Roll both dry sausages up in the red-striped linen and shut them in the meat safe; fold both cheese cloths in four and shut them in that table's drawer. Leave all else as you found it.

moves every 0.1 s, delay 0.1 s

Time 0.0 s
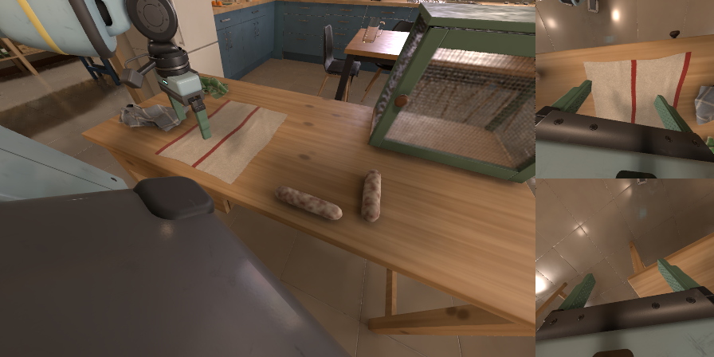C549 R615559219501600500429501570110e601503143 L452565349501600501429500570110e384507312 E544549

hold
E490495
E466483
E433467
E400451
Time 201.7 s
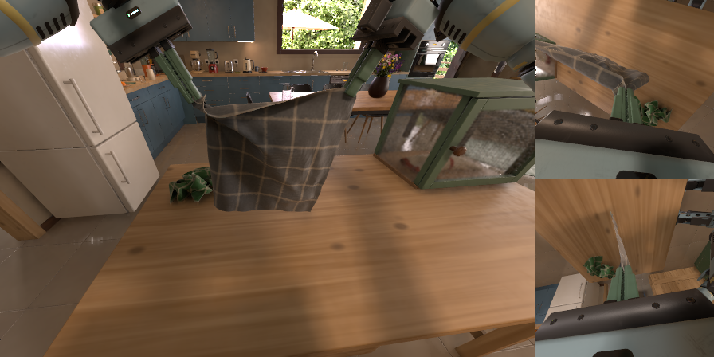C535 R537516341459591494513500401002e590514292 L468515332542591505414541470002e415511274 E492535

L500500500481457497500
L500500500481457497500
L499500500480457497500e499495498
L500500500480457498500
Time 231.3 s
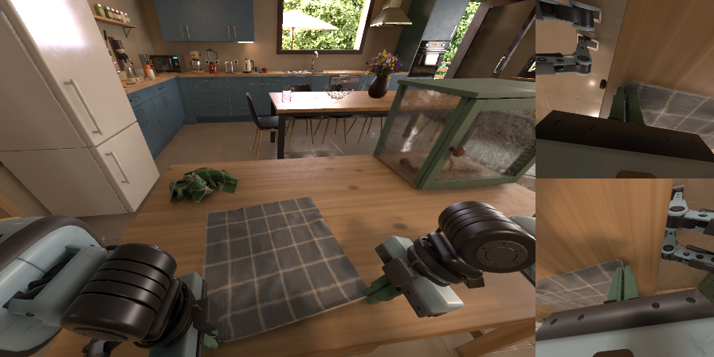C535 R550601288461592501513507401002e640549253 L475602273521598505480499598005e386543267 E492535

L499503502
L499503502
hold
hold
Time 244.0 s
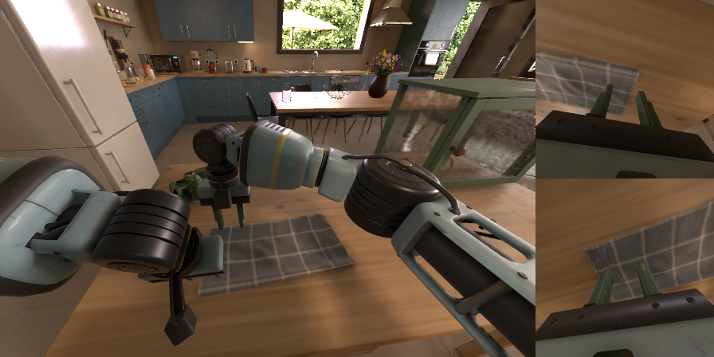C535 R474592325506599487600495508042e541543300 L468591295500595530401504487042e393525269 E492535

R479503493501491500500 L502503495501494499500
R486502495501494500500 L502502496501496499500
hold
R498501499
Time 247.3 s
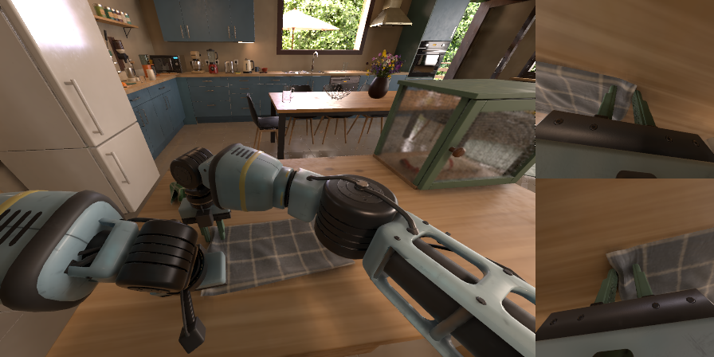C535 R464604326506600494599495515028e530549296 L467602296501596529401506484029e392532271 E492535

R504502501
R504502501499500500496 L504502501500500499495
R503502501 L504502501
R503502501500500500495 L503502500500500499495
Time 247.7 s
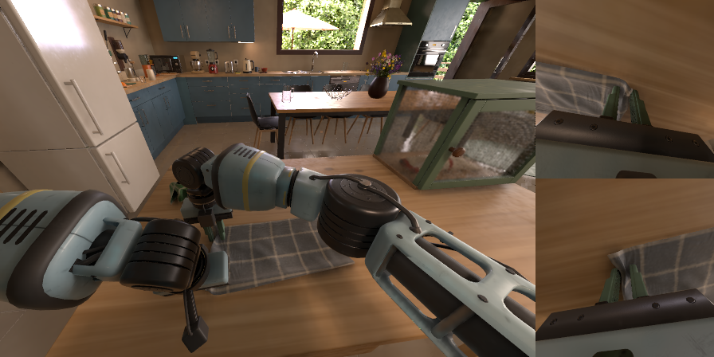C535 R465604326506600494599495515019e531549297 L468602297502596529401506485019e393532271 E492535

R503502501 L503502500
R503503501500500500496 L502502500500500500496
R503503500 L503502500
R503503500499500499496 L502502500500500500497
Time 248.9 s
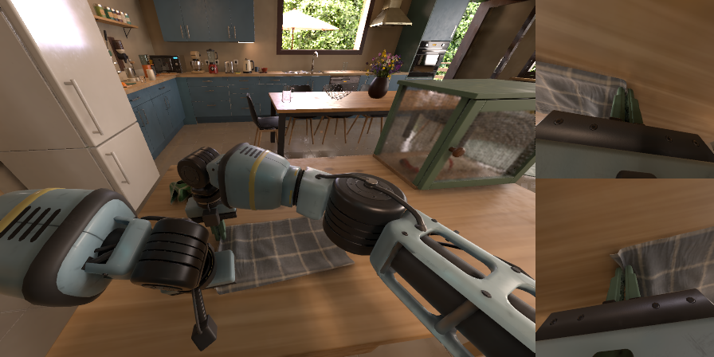C535 R467604327506600494599495515004e534549298 L471602297502595530401507485003e395533273 E492535

hold
R502501501 L500501500
R502499501499501500500 L501498500499500501500
R502495501499501501500 L501495500499500502500
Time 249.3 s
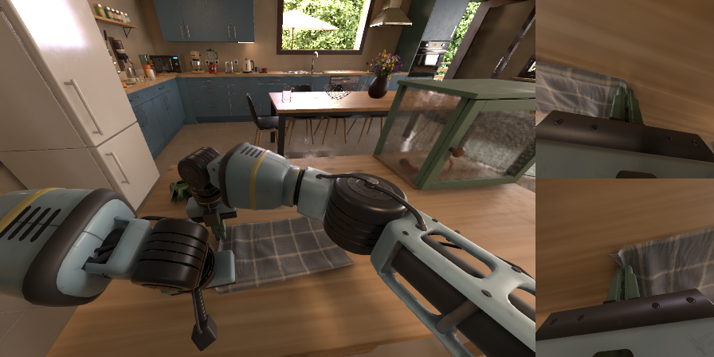C535 R468604327506600494599495515003e534549298 L471602297502596529401507485003e395533273 E492535

R502490500499500502500 L502491500498500503500
R503486500499500503500 L503488500498500503500
R505484501498500503500 L504485501498500504500
R506483502498500503500 L505483502498500504500e513486503
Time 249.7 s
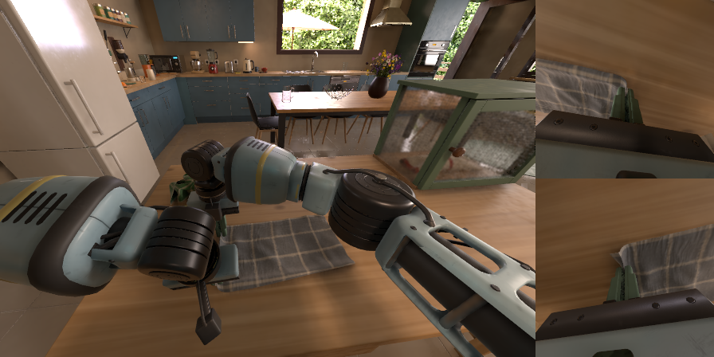C535 R469599327503600492599498515003e537548299 L472598297498596527401503485003e398530273 E492535

R507483501499500502500e511490504 L508483501498500503500e513485503
R510482501499500502500 L509482501499500503500
R510479502500500503500 L511480502500500503500
R511481502499500503500 L511481502
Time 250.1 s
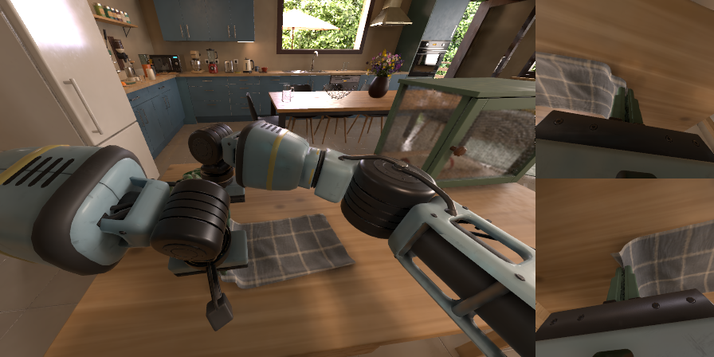C535 R472591327499600491599502515003e542543300 L476589297494597525401497485003e403523274 E492535

R511481502499500502500 L511482502499500502500
R510484502500500502500 L510484502499500502500
R508487502500500502500 L509486502500500502500
R506490501 L506489501500500502500
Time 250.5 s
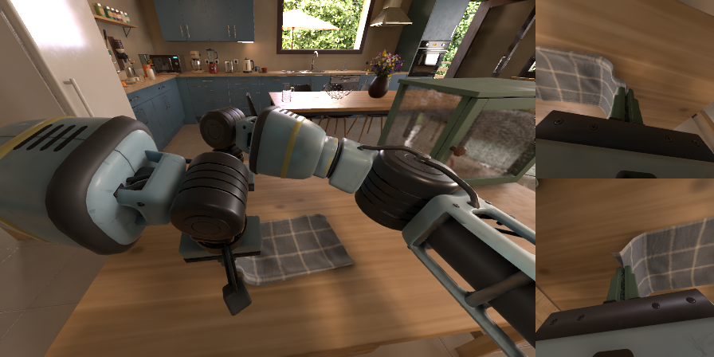C535 R477583328495599490599506515003e548541301 L480582298491597524401494485003e409519276 E492535

R504493500 L503494501
R502497500 L501498501
L501499500
hold
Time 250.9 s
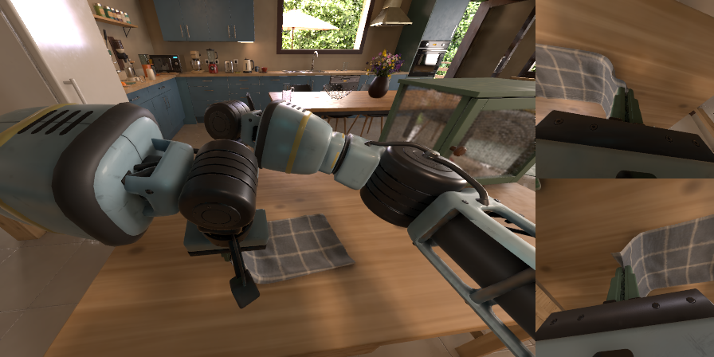C535 R478580328495599490599506515003e550539301 L482579298489596524401493485003e412517276 E492535

hold
hold
B500497500
B500492500
B500486500
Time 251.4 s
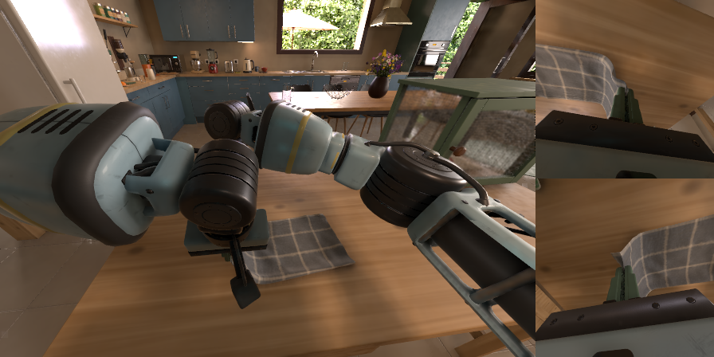C535 R478581328495599490599506515003e550539301 L482579298490596524401493485003e412517276 E492535

B500480500
R501500501500500501500 B500476500
B500472500
L500500500 B500468500
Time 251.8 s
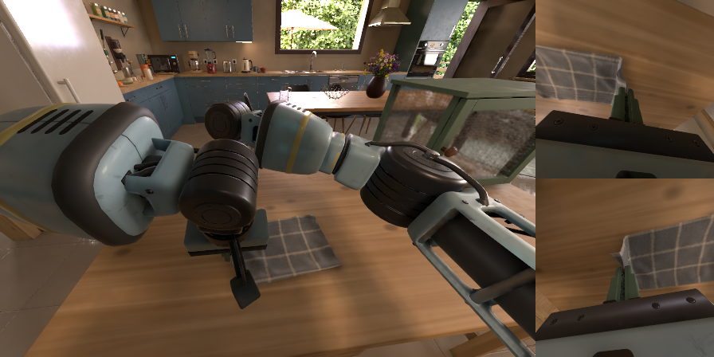C535 R478581328495599490599507515003e548539301 L482579298490596524401493485003e410517276 E492535

B501466500
B501464500
R500500500 B500464501
B500464501
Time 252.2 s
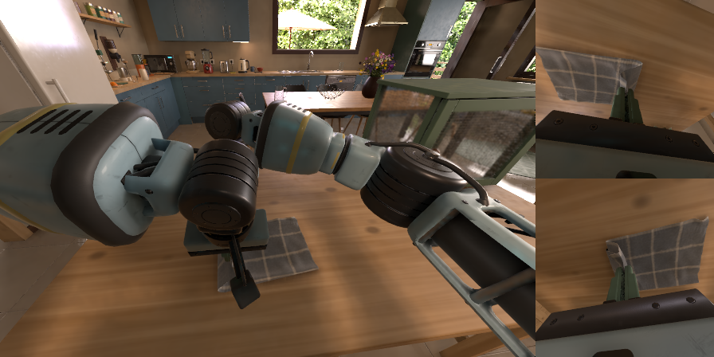C535 R478581328495599490599507515003e548540301 L482579298489596524401493485003e410517275 E492535

B500466500
B500468500
B500472500
B501476500
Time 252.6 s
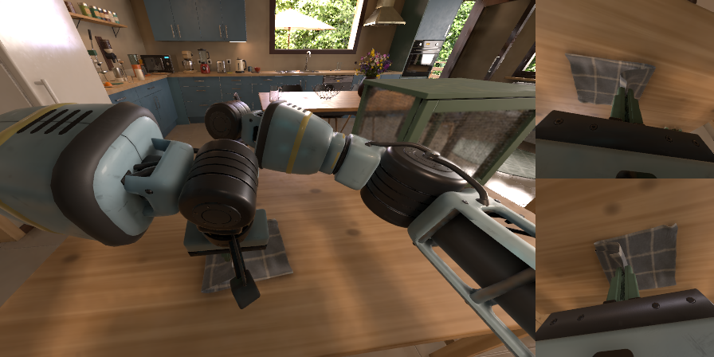C535 R478581328494599490599507515003e548540301 L482579298489596524401493485003e410517276 E492535

B501480500
B500485500
B500491500
hold
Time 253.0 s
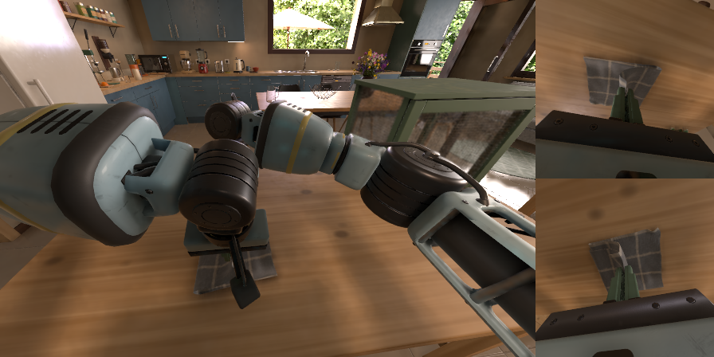C535 R478581328494599490599507515003e549539301 L482579298489596524401493485003e411517276 E492535

hold
hold
hold
hold
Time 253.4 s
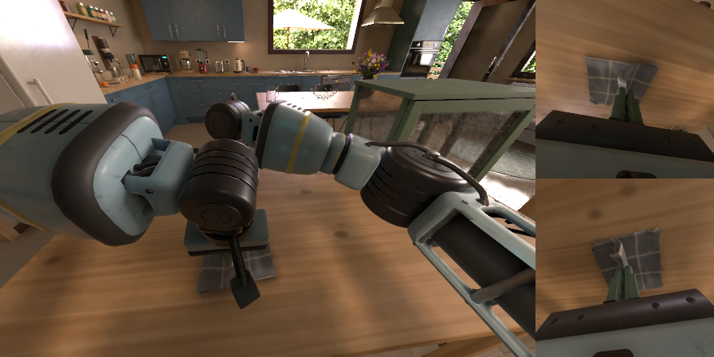C535 R478581328495599490599507515003e550540302 L482579298489596524401493485003e412517276 E492535

hold
hold
R501501500500500501500 L501501500500500501500
R503503500500500502500 L503503501500500502500
R506505501499500504500 L506505501500500503500
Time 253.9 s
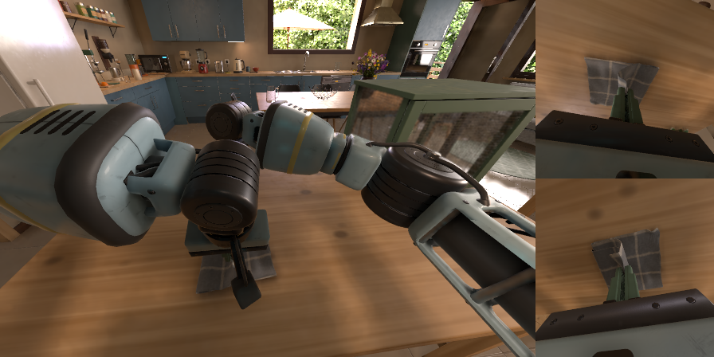C535 R478581328494599490599508515003e550540302 L482580298489596524401492485003e412517276 E492535

R508507502499500505500 L509507502499499504500
R510509502498499507500 L511509502499499505500
R512510502498499508500 L512510502500500506500
R512510502498499508500 L513511502500500507500
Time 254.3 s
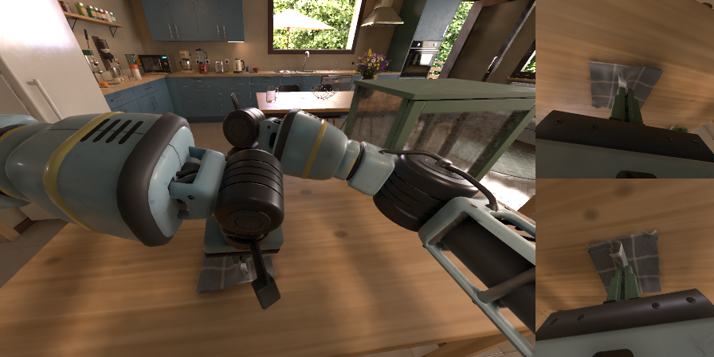C535 R482584329485598488597516516003e557543303 L486583299482596523402486484003e419518278 E492535

R511510502499499507500 L513511502499499507500
R510511502499500507500 L511511502499499506500
R508511502499500507500 L509510502500500505500
R507511501499500507500 L507510502500500505500
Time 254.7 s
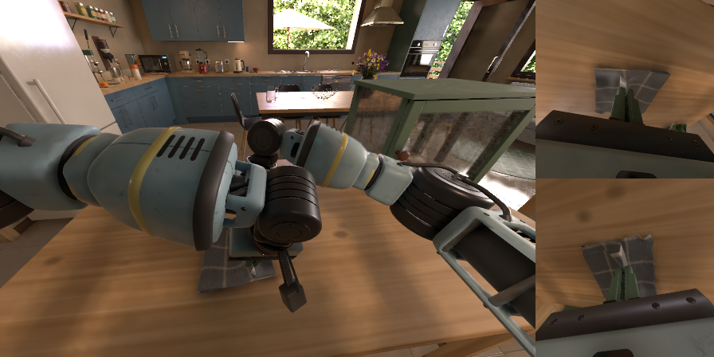C535 R487589330475596486595527516003e567549303 L491588300473594522404476484003e430520281 E492535

R505511501499500506500 L506510501500500505500
R505511502499500505500 L505510501499500504500
R504511501499500505500 L505511501499500504500
R504510501499500506500 L504511501500500504500
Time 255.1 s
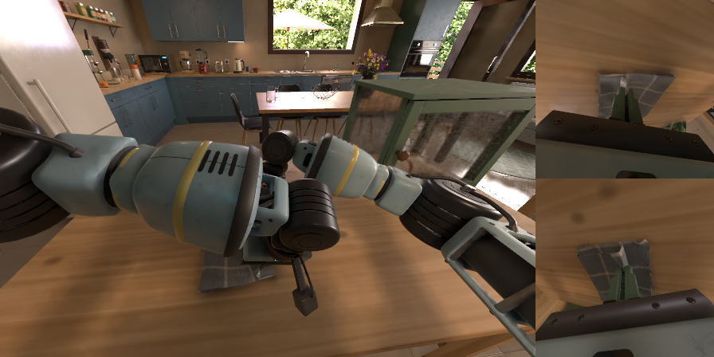C535 R489594330467593485592535516003e573555302 L494592300467592521406470484003e437522282 E492535

R505510501499500505500 L505510501500500504500
R504509501500500505500 L504508501499500504500e513502500
R502508501500500504500 L503507501499500503500
R502505501e506503498 L502505501500501502500
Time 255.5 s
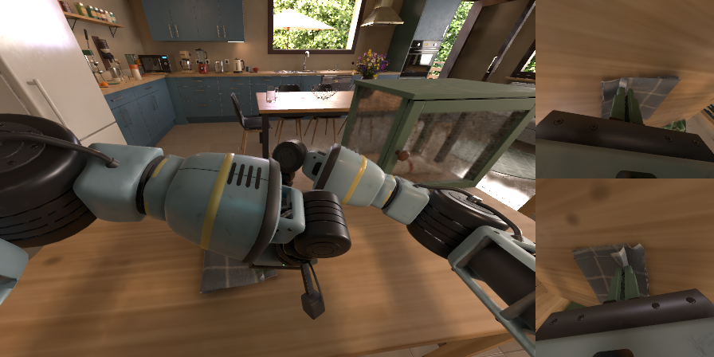C535 R491598331460590484589542516003e578559300 L495596301461590520408464484003e443524283 E492535

R501503500499500502500e504499499 L501503500
R501502500e502500500 L501501500500500501500
hold
hold
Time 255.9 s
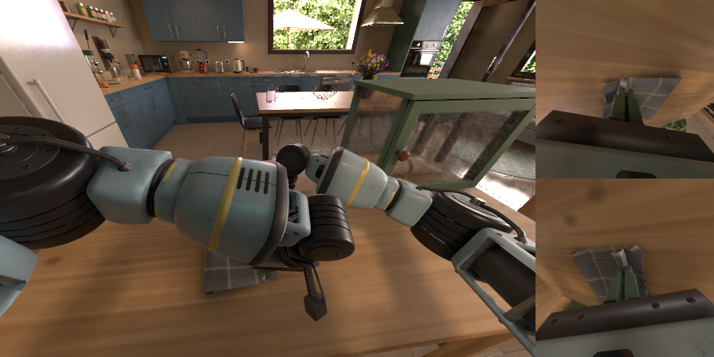C535 R491599331458589484588544515003e579560300 L496597301460589521409462484003e445525283 E492535

L500500500
hold
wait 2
R500499500500500499510 L500499500500500499510
R500499500500500499506 L501499500500500499507
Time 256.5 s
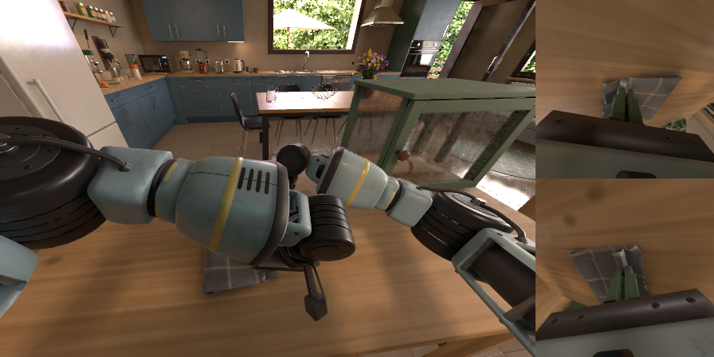C535 R491599331458589484588544515003e579560300 L496597301460589521409463484003e445525283 E492535

R500498500501500499515 L501498500500500499509
R501498500 L501498500
R502498500500500499524 L501498501501500499512
R504498500500500498500 L503498501501500498500
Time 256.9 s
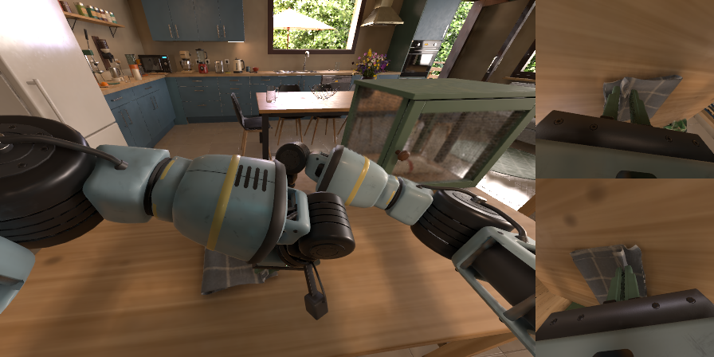C535 R492598331460590484589542516008e579560300 L496597301461590521408464484025e445525283 E492535

R505497501500500496515 L505498501501500497503
R509497501501500495500 L508498501501500495500
R512498501501500494500 L511498501501500494500
R516498502501500493500 L514498501501500492500
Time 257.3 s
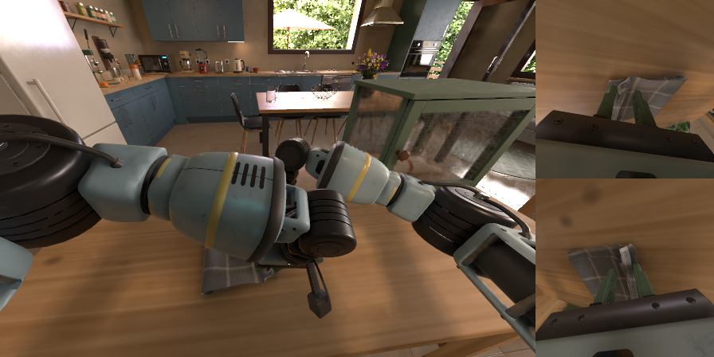C535 R495597331465593485592537516030e579558300 L499596301467592522406470484030e444525283 E492535

R518496503501501492504 L516497502501500492504
R519493503501501491500 L513493502501500492500
R520490502500502492503 L510490501501500492503
R520485502499503493500 L505485499501500493500
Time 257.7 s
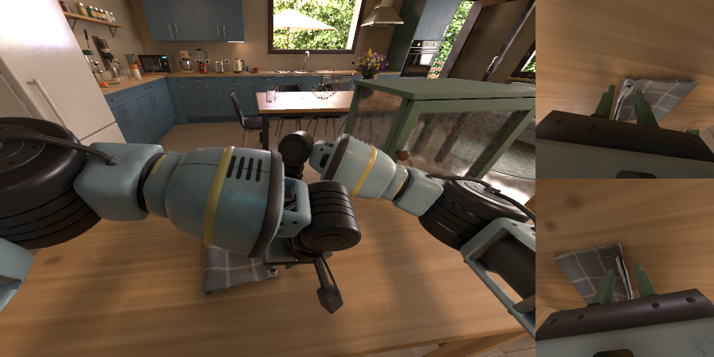C535 R502595332476596487596525515037e581554301 L505593302477595523403481483037e443525283 E492535

R520481501498504494503 L502481498501500494503
R520478502498505495500e507483499 L499479498500500495500e488487496
R521478501498506495500 L495480498500500496500
R521480498498508496500 L488481500500500496500
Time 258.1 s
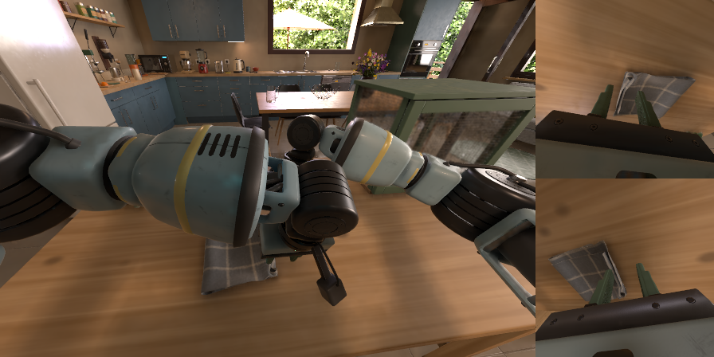C535 R511586333483598486598518508040e584549300 L505585301486596524402489483040e438522282 E492535

R522484495497510496500 L481485502500501497500
R524488492497512497500 L472489504500502498500
R525492489497515498500 L464492505500503498503
R525494487497517499500 L459494507500503498500
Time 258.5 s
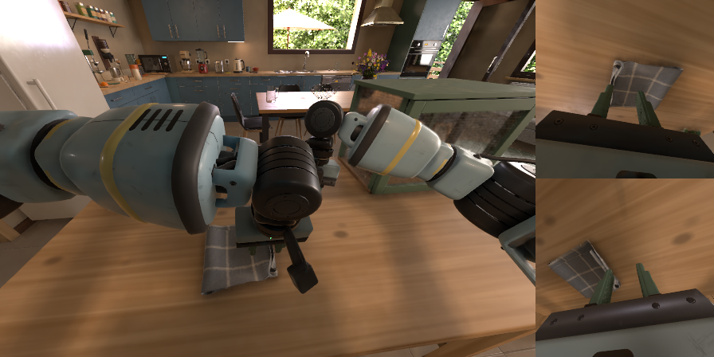C535 R521580330486598485599513491040e590545298 L496579302490596525401494485040e427519280 E492535

R525495486497517499500 L456496508500503499500e457501488
R526496486497518499500 L455496508500503500500e457500485
R526497486496518499500 L455496508500503499500e458503483
R526496486496518498500 L455496508499503499500e459505481
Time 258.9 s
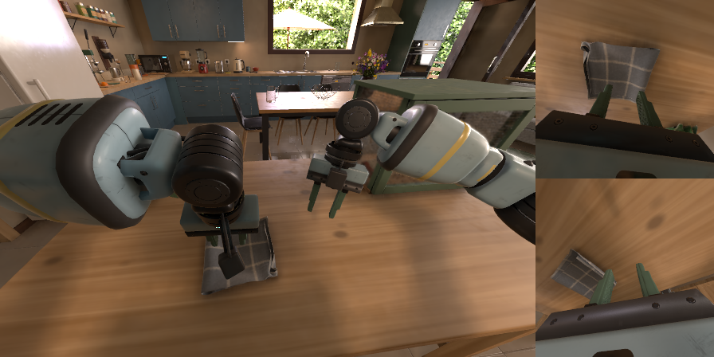C535 R532578324483597485593511465040e603545293 L477577306493596526401496490043e408520275 E492535

R525496486497517498500 L455497507499503499500e461506479
R525495486497517499500 L456496507500504499500e462507477
R525496486497518499500 L456496508500504499500e465507476
R525496486497518499500 L456496508500503500500e469506476
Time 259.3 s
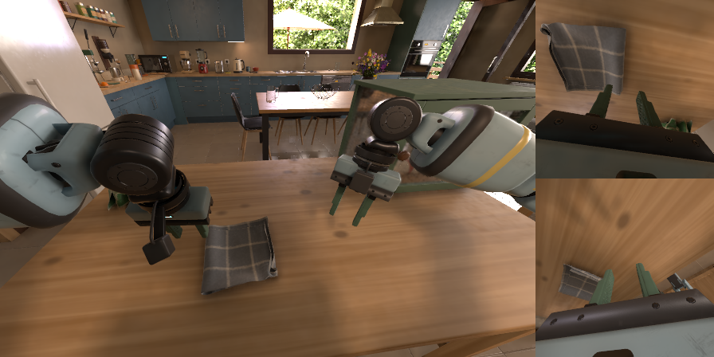C535 R543576318481597486580507441040e614544286 L458576309497597526400498496043e390522266 E492535

R526496487497517499500 L455496508500503500500e471507475
R526496487497517499500 L456496507500503499500e473507474
R525496486497517499500 L457496507500503499500
R522496488497515499500 L462496507500502499500
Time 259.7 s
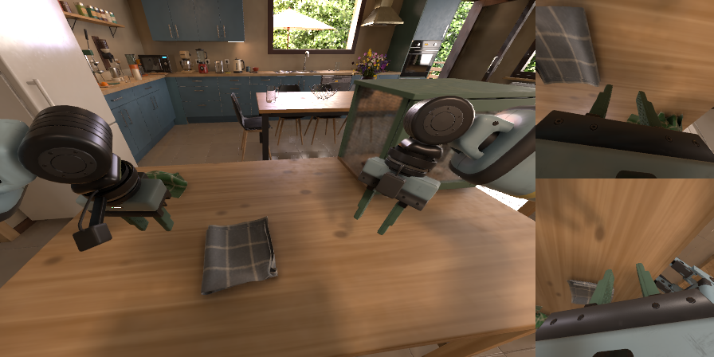C535 R554575312478597487562504422040e624544276 L439574312500597526400499501043e377525255 E492535

R519497490497513499500 L468497506500502499500
R514498493498510499500 L476498504
R508498495499506499500 L485499502500501500500
R504499498 L493500501
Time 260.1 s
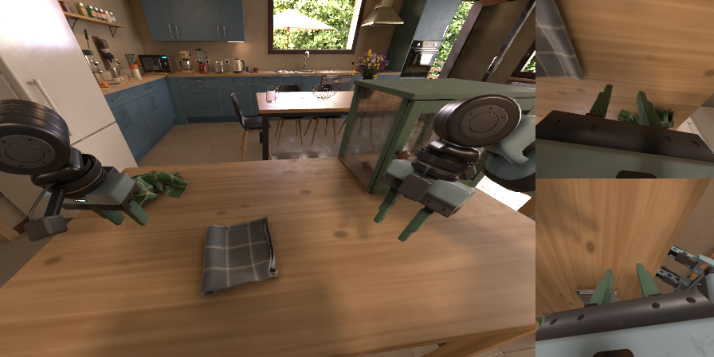C535 R561573308477597488547501412040e631543269 L426573315502596526400501503043e371528247 E492535

L498500501
hold
hold
L499501505
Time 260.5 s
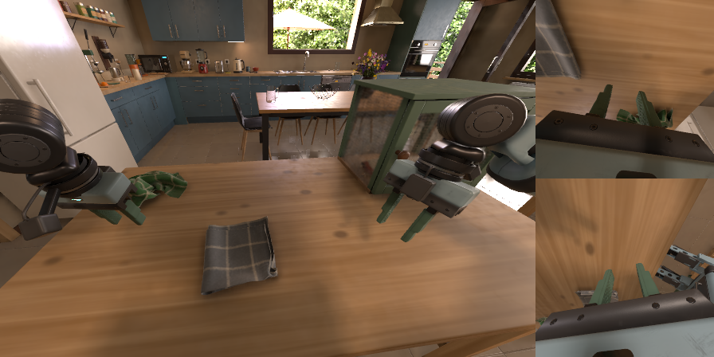C535 R562573308477597488546500411040e631543268 L425572315502596526400501504043e370528247 E492535

L499502511500501500500
L498504519501502500500
L497505527502502500500e508499511
L496507534502503500500
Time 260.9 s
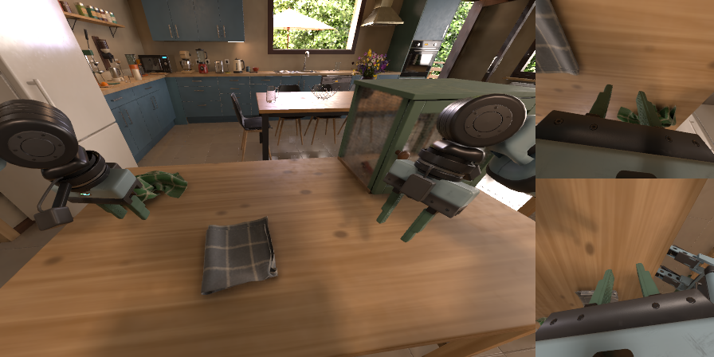C535 R562573308478597488546500411040e631543268 L424574321502596527400501506043e371529249 E492535

L496507539502504500500
L496508542503504500500
L495507543503503500500
L495508543503503500500
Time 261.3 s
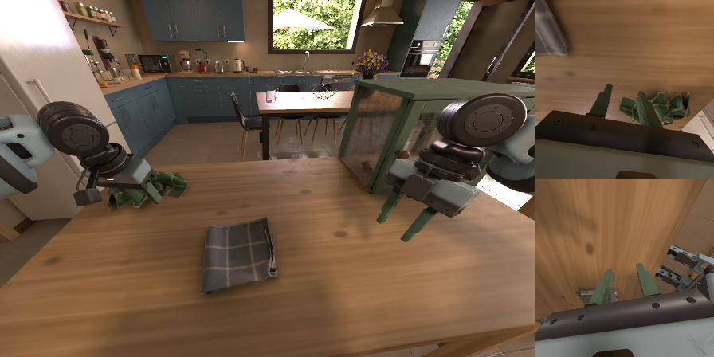C535 R562573308478597488546500411040e631543268 L423577338504595530401500511043e377530257 E492535

L496508543503503500500e521504520
L496508542503503500500
L495508540503503500500
L496510534503503500500
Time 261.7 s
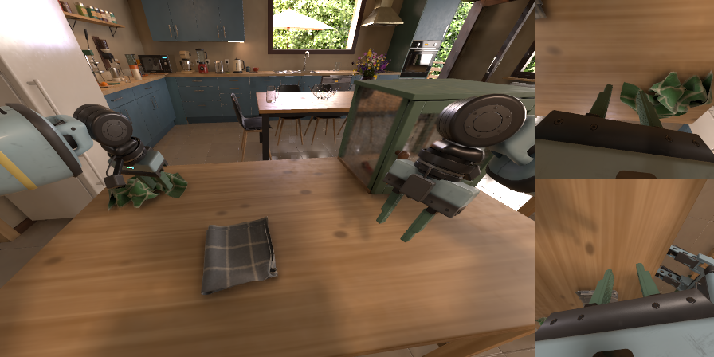C535 R562573308478597488546500411040e631543268 L421580356506594533401501515043e387533266 E492535

L497512529
L497514523502501501500
L498515517
L498514513
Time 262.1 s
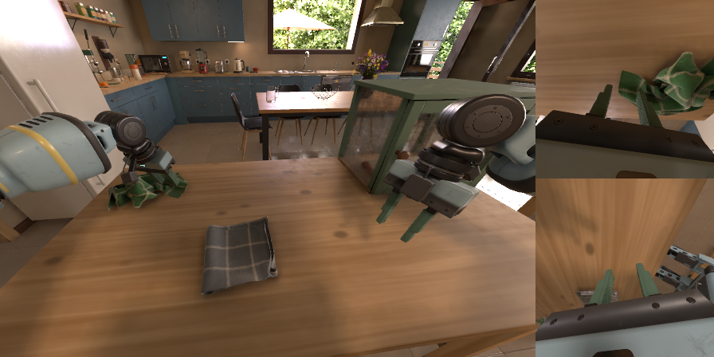C535 R562573308478597488547500411040e631543268 L419586368506594535402500518043e396538274 E492535

L499512510
L499508506
L499505504500500500500
L500503502
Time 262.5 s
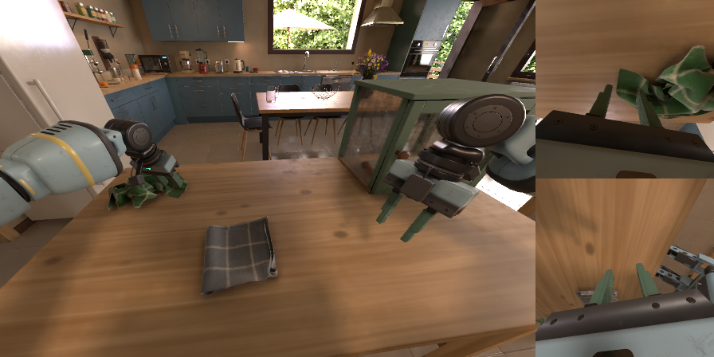C535 R562573308478597488547500411040e631543268 L419590371506593535402499518043e401541276 E492535

hold
L500500500
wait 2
L500501500
L500503501
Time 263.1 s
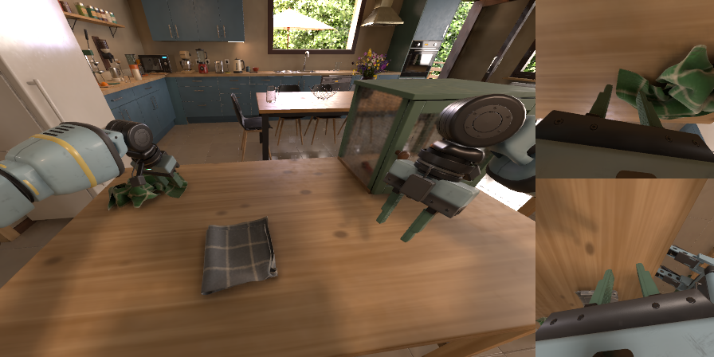C535 R562573308478597488547500411040e631543268 L419591372506593535402500518043e402541277 E492535

L500507502
L501509502
L500511502
L500513502
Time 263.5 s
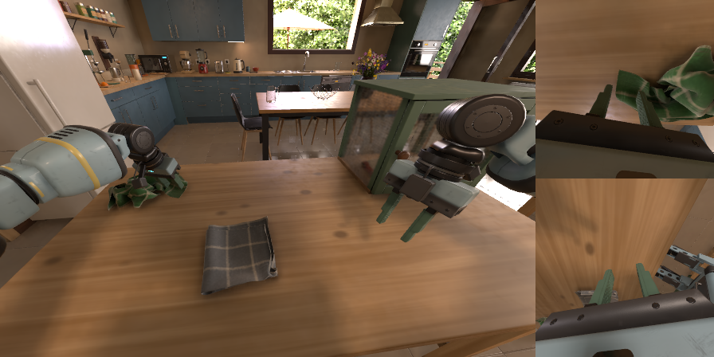C535 R562573308478597488546500411040e631543268 L419593373506593535402500518043e403543277 E492535

L500513502
L501511502
L501509501
L500508500
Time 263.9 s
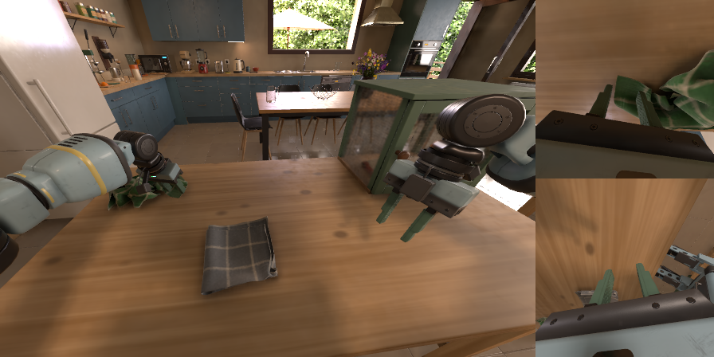C535 R562573308478597488546500411040e631543268 L419598373506593535402500518043e404546278 E492535

L500506500
L500505500e500499500
L500504500
L500504500
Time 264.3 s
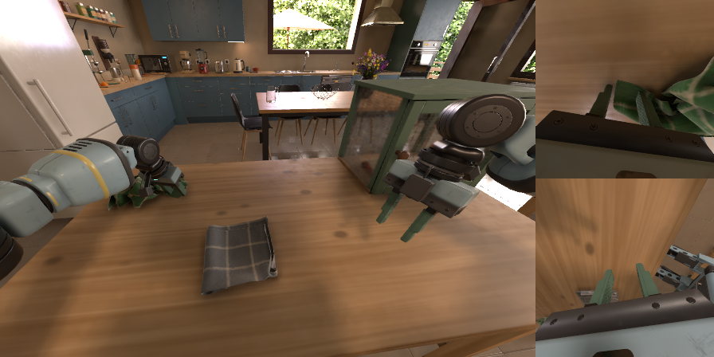C535 R562573308478597488546500411040e631543268 L419601374506593535402500518043e404546278 E492535

L500504500500500499500
hold
hold
L500503500500500500497
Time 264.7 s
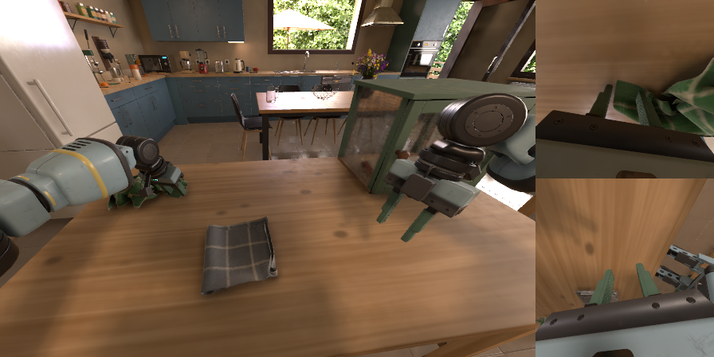C535 R562573308477597488546500411040e631543268 L419601374506593536402500518043e404546278 E492535

L499503500500500500492
L498502500
L498502500499500499496
L497502500
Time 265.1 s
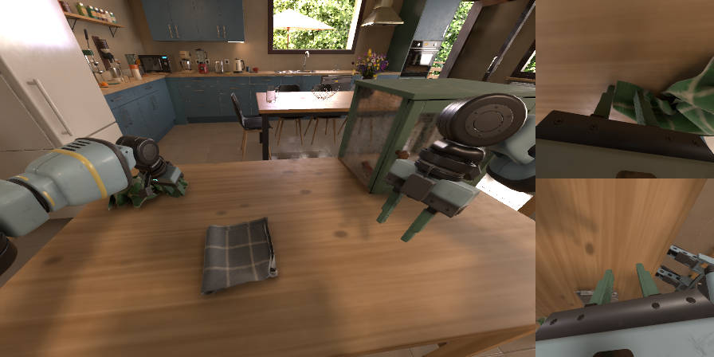C535 R562573308477597488546500411040e631543268 L419601374506593536402499518035e403546278 E492535

L498503500500500500496
L497503500
L497503500499500500495
L497503501
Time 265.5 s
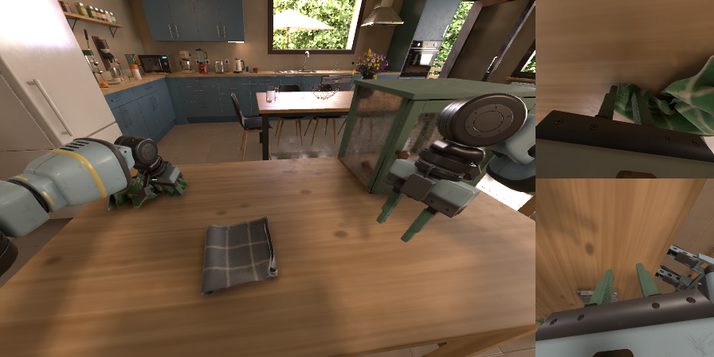C535 R562573308477597488547500411040e631543268 L418601374506593536402500518027e403546278 E492535

L498503500500500500496
L497502500500500500500
L497503500499500500496
L497503500
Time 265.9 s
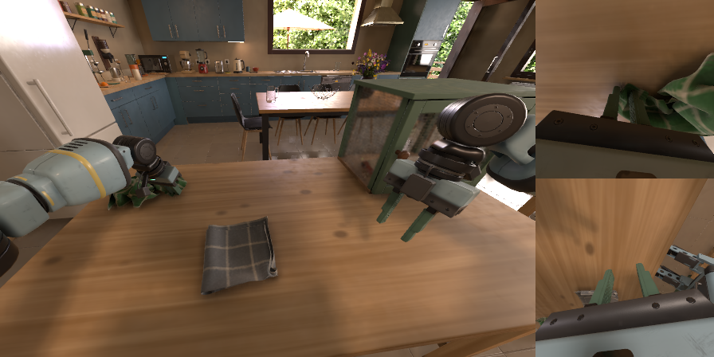C535 R562573308477597488547500411040e631543268 L417601374506593536402500518018e404546278 E492535

L498503500500500500496
L497503500500500500500
L497503500500500500497
L497503501
